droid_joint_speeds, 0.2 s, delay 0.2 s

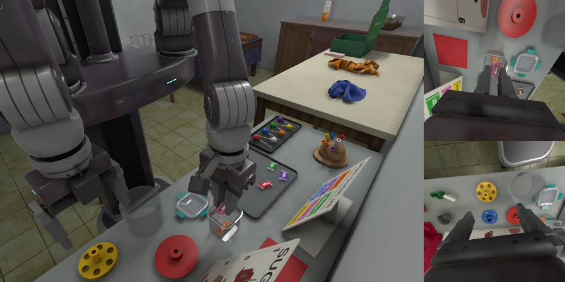R joints 20 15 29 125 0 11 -20, 309 -281 140, 0 0 -100, 0 100 0, 94. L joints -36 52 15 75 0 38 121, 450 -93 95, 0 0 -100, -100 9 0, 20. Torso joints 614. Base. Camera 608 -345 468, -49 64 -59, 80 60 0

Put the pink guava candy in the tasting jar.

[0.00, 0.00, 0.00, 0.00, 0.00, 0.00, 0.00, 0.00, 0.00, 0.36, 0.07, -0.21, 0.00, -0.22, 0.00, 0.82, 0.000, 0.000, 0.000, 0.00]
